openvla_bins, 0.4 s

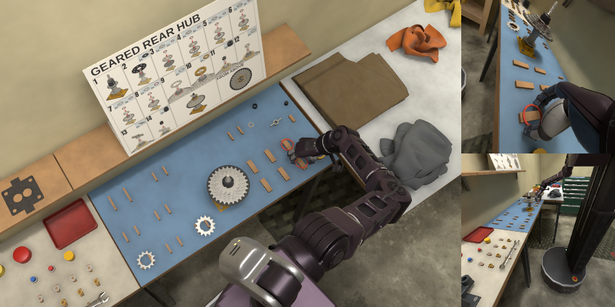R 225 24 1557, -2 39 92, -99 -14 4, 37, tips 13 14 105, 20 64 106, 6 63 105, -8 34 52, -18 33 47. Base. Camera 2256, -1 -40 -92

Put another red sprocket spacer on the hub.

104 124 91 130 122 125 72 128 128 128 128 128 128 128 128 128 128 128 128 128 128 128 128 128 128
